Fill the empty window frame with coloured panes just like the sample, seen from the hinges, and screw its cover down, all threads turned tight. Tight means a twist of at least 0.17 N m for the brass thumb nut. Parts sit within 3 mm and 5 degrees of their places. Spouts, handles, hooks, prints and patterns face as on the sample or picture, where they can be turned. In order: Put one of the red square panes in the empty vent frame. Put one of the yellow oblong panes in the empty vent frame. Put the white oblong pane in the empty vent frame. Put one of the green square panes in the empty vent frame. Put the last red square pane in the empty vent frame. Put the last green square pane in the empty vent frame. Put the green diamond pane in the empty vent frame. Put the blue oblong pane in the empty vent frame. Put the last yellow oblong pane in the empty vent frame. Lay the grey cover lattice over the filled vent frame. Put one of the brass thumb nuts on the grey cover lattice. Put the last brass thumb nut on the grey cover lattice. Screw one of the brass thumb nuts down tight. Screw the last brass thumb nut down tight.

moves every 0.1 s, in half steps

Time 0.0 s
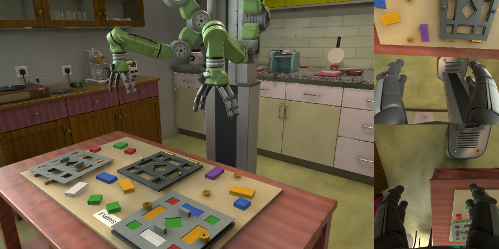C518 R412569613500600500576500435126t518426647i518574647m482574647r482426647e484523633 L518569502500600500424500565126t518574647i518426647m482426647r482574647e556524566

R501500501 L501500501
hold
Re500498500 Le497512497
hold
hold
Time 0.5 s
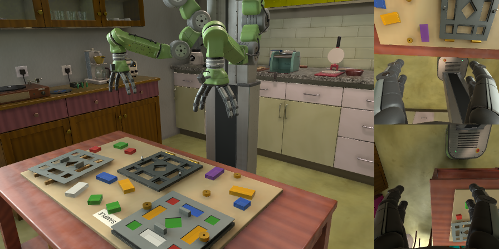C518 R411569613500600500576500435126t518426647i518574647m482574647r482426647e484523633 L518569502500600500424500565126t518574647i518426647m482426647r482574647e556525566

hold
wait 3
R497500497 L499498499
R481500477 L485498481
R462498454 L469498464
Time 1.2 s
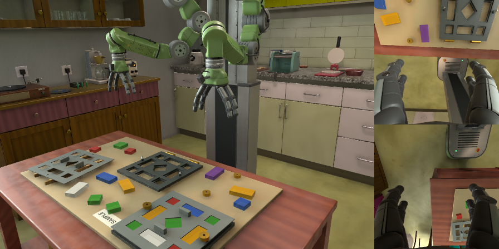C518 R410569611500600500576500435126t518426647i518574647m482574647r482426647e482523632 L517569500500600500424500565126t518574647i518426647m482426647r482574647e555525564

R452498443 L460500455
R455500446 L463500458
R469500461 L474498467
R482498475 L485498481
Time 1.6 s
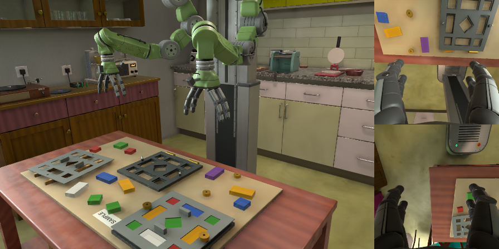C518 R400569600501600501576500435126t518426647i518574647m482574647r482426647e471522628 L509569491501600501424500565126t518574647i518426647m482426647r482574647e549524555

R495496491 L497498494
hold
hold
hold
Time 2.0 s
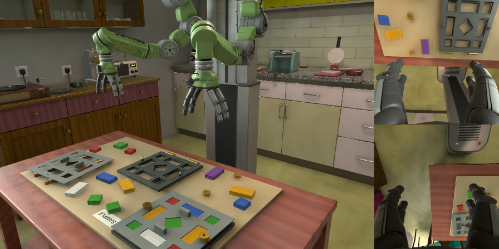C518 R400569599500600500576500435126t518426647i518574647m482574647r482426647e469522627 L509569490500600500424500565126t518574647i518426647m482426647r482574647e548524554

B500501500
B503507500
B508518499
B514532498
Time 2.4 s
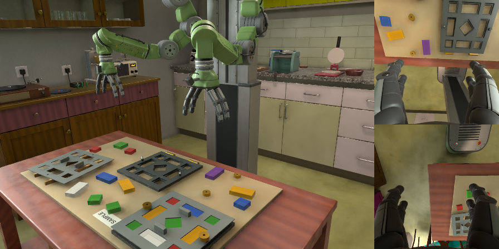C518 R400569597501600500576499435126t518426647i518574647m482574647r482426647e471522624 L509568488501600500424501565126t518574647i518426647m482426647r482574647e550524550

B519543497
B523551497
B525555498
B525556498
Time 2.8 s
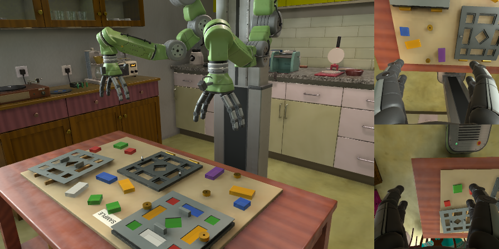C518 R411568576500600500576500435126t518426647i518574647m482574647r482426647e481522604 L519569466500600500424500565126t518574647i518426647m482426647r482574647e559524530

B524552497
B521546497
B516536498
B510524499
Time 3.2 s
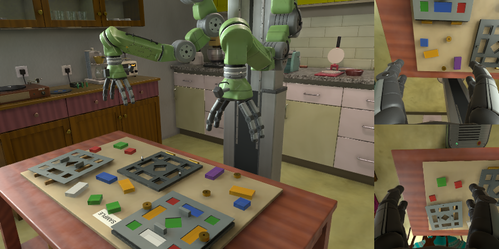C518 R420569557500600501575500434126t518426647i518574647m482574647r482426647e490522585 L528569446500600501425500566126t518574647i518426647m482426647r482574647e568524510

B505511500
hold
hold
hold
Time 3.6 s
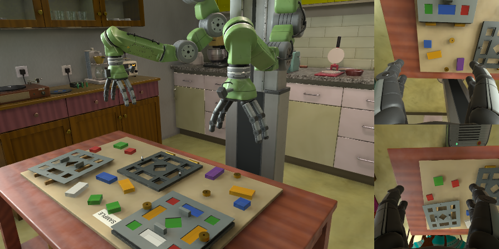C518 R421569555500600500575500434126t518426647i518574647m482574647r482426647e491522582 L528568445500600500425500566126t518574647i518426647m482426647r482574647e569524507

hold
hold
hold
hold
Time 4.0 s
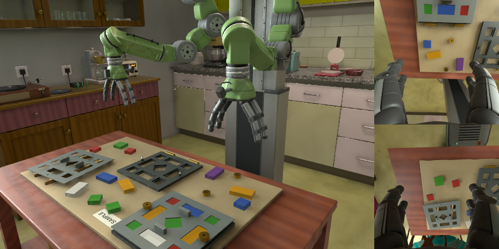C518 R421569555500600500575500434126t518426647i518574647m482574647r482426647e491522582 L528569444500600500425500566126t518574647i518426647m482426647r482574647e569524507

hold
hold
hold
hold
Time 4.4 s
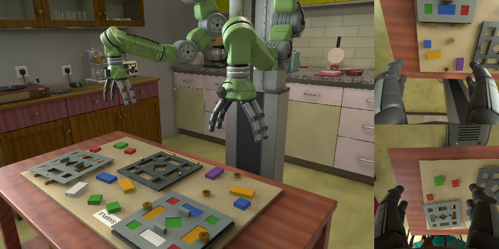C518 R421569555500600500575500434126t518426647i518574647m482574647r482426647e492522582 L528569444500600500425500566126t518574647i518426647m482426647r482574647e569524507

hold
hold
hold
R499530499t500501500i500499500m500499500r500501500 L501530501500504500500t500499500i500501500m500501500r500499500
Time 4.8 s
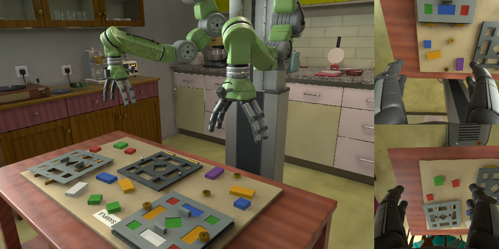C518 R421569555500600500575500434126t518426647i518574647m482574647r482426647e491522582 L528569444500600500425500566126t518574647i518426647m482426647r482574647e569524507

R496564498499498501500t500507500i500494500m500494500r500506500 L503564503501508499500t500493500i500507500m500507500r500493500
R489598494496496504500t500512500i500488500m500488500r500512500 L503600503503516497500t500488500i500512500m500512500r500488500
R483616488493496507500t500511500i500489500m500489500r500511500 L503620500504524496500t500489500i500511500m500511500r500489500
R479608487493496507500t500509499i500490499m500490499r500510499 L504610502503530494500t500491500i500511500m500511500r500489500
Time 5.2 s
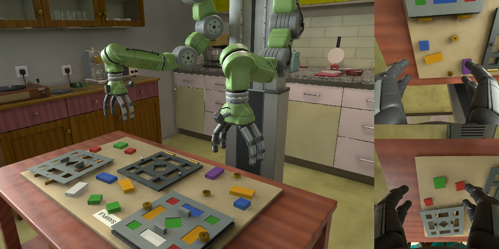C518 R419588553499600498577499436109t518437647i518562647m482562647r482437647e491529582 L529588444503600503433500574109t518563647i518437647m482437647r482563647e569530507

R476582487491494508500t500506500i500489500m500489500r500511500 L504582502503534494500t500494500i500511500m500511500r500489500
R476538487490494510500t500505500i500489500m500489500r500511500 L506540503503536494500t500496500i500511500m500511500r500489500
R478504485490494510500t500505500i500488500m500488500r500512500 L507506504504536493500t500495500i500511500m500511500r500489500
R478482485490494510500t500507500i500489500m500489500r500511500 L507482504503536492500t500493500i500511500m500511500r500489500
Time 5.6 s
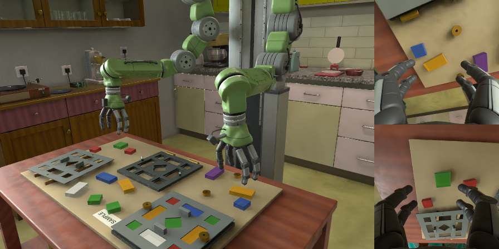C518 R413598549494599491579499439088t518445647i518549647m482549647r482451647e490532581 L530599445509599505454500589089t518555647i518450647m482450647r482550647e568533506

R478472485491494508500t500508500i500489500m500489500r500511500 L506472503503536492500t500492500i500511500m500511500r500489500
R475462485491494508500t500508500i500488500m500488500r500512500 L504462502503534492500t500491500i500511500m500511500r500489500
R476456484490494507500t500509500i500488500m500488500r500512500 L504456502503534492500t500491500i500512500m500512500r500488500
R476448484490494507500t500509500i500495500m500495500r500505500 L504448502503536492500t500491500i500505500m500505500r500495500
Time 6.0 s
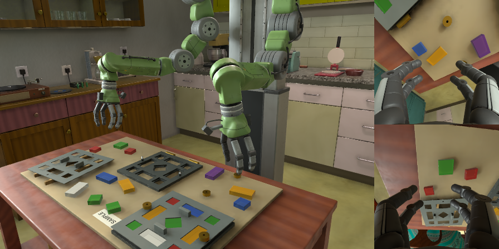C518 R408591546489598484582500443064t518455647i518535647m482535647r482465647e488531581 L531591445516599503479500598065t518544647i518464647m482464647r482536647e566531505

R475442485491494505500t500509500i500495500m500495500r500505500 L506442503502536490500t500492500i500505500m500505500r500495500e493492498
R476438487491494505500t500507500i500499500m500499500r500501500 L506438503500534492500t500489500e494494500
R476434484490494507500t500503500i500492499m500492499r500508499e489492497 L506436503500534492500t500498499i500507499m500507499r500493499e494486500
R476432484490494507500t500502500i500499500m500499500r500501500e490500498 L506436503499534490500t500499500i500502500m500502500r500498500e496472501
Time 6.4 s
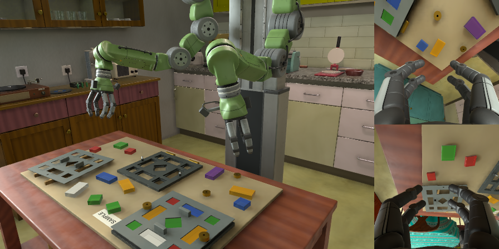C518 R402578542485596477584500446050t518465647i518531647m482531647r482469647e484529580 L532578445522597498505500600049t518534647i518469647m482469647r482531647e566529506

R478436485491494505500i500499500m500499500r500501500 L506436503499536490500t500498500i500502500m500502500r500498500
R475442485490494504500t500507499i500494499m500494499r500506499 L506444503499536490500t500492499i500507498m500507498r500493498
R475450485490494504500t500502500i500501500m500501500r500499500 L506452503499534490500t500498500i500499500m500499500r500501500
R478464485491494505500t500502500 L504464504499532490500t500499500
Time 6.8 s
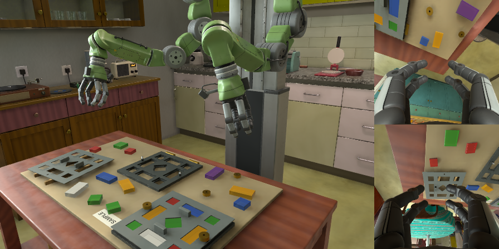C518 R396566538483594469587500450042t518469646i518527646m482527646r482473646e479527579 L533566445528596490531501595040t518530646i518474646m482474646r482526646e566524507

R479476487491494505500 L504478504499530493500
R486488491493496504500 L506490503497524494500
R492494494 L507496502499516496500
R497498497499498501500
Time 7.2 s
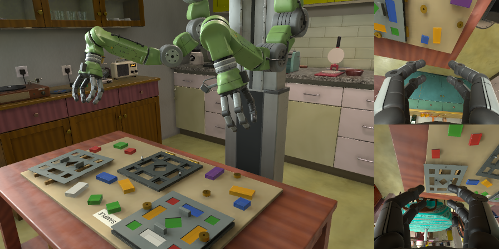C518 R393563536481592465588500453046t518469647i518530647m482530647r482470647e476526579 L533563446530594484548500588045t518531647i518470647m482470647r482530647e566525509

hold
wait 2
L501500501
hold
R504498502
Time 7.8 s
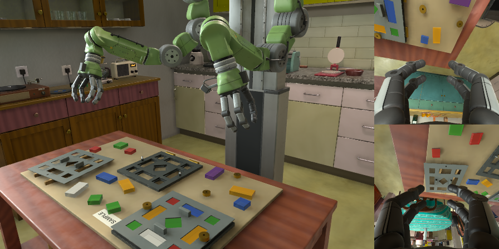C518 R392563536481591464589500454046t518469647i518530647m482530647r482470647e476526579 L533563446530594484548500587045t518531647i518470647m482470647r482530647e566525509

L504498502
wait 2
R503498500 L501500501
hold
R503502500 L501504501
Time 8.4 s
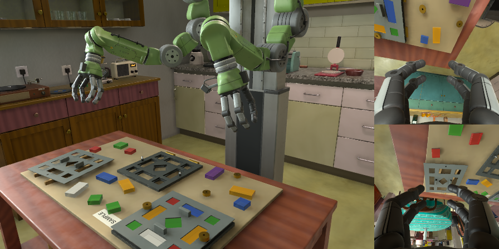C518 R393563536481591464589500454046t518469647i518530647m482530647r482470647e476526579 L533563446530594484548500587045t518531647i518470647m482470647r482530647e567525509

R501514501e500516500 L503514500e500518500
R501526501e500530500 L503526500e499532499
R503536500e500540500 L503538500e500540500
R503544500e500542500 L501546501e500544500
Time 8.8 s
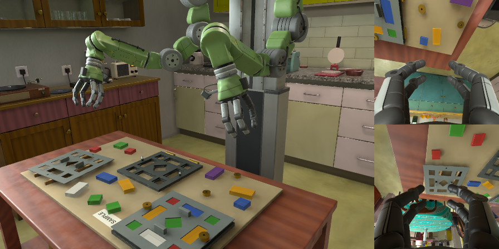C518 R393568536481591464589500453046t518469647i518530647m482530647r482470647e476531579 L533569446530594484548500587045t518531647i518470647m482470647r482530647e567531509

R501552501e501546501 L501552501e500548500
R501550501e500548500 L503550500e500548500
R503546500e500548500 L503548500e500548500
R503542500e500546500 L501544501e500546500
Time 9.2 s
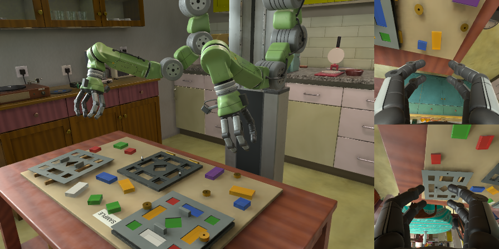C518 R393579536481591464589500454046t518469647i518530647m482530647r482470647e476541579 L534580446530594484548500588045t518531647i518470647m482470647r482530647e567541509

R501540501e500544500 L501542501e499544499
R501540501e500542500 L503540500e500544500
R503542500e500544500 L503542500e500544500
R503542500e500544500 L501542501e500542500
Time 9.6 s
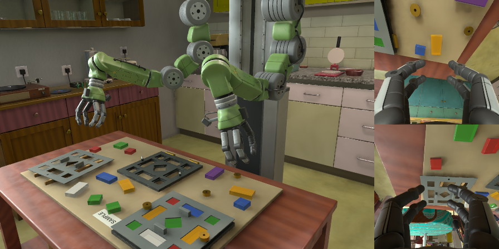C518 R393589536481591464589500454046t518469647i518530647m482530647r482470647e476551579 L534589446530594484548500587045t518531647i518470647m482470647r482530647e567551509

R501540501e500542500 L501542501e500542500
R501538501e500540500 L501540501e499542499
R503540500e500542500 L503540500e499542499
R503540500e500544500 L503540500e499542499
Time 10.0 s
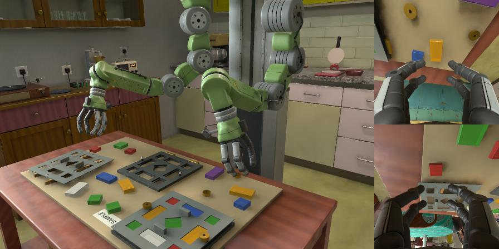C518 R393598536481591464589500454046t518469647i518530647m482530647r482470647e476560579 L534598446530594484549500587045t518531647i518470647m482470647r482530647e567560509

R501540501e500544500 L501542501e500542500
R501540501e500542500 L501542501e500542500
R501536501e499540499 L501536501e499540499
R503526500e497536500 L501526499e499534499
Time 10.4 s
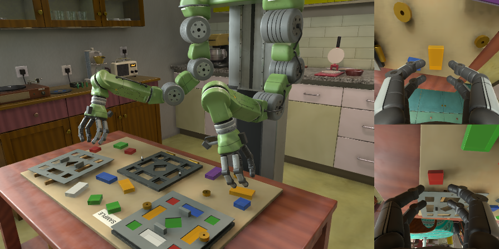C518 R393607536481591464589500453046t518469647i518530647m482530647r482470647e476569579 L534607446530594484549500587045t518531647i518470647m482470647r482530647e567569509

R503514500e497524500 L501516499e499522499
hold
R501500501
R501500501
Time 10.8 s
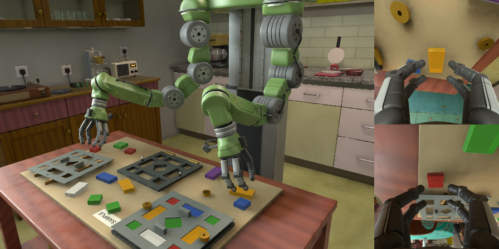C518 R393608536481591464589500454046t518469647i518530647m482530647r482470647e476572579 L534609446530594484548500587045t518531647i518470647m482470647r482530647e566572509

hold
hold
R500506500 L501500501
R500512500500502500500
